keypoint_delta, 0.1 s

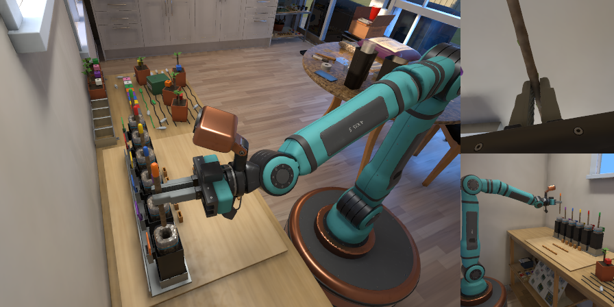R -98 378 298, -95 0 -32, 32 5 -95, 10. Camera 1490, 5 67 74, 100 -8 0

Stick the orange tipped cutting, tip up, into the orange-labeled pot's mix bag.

R500513500502500497499500506
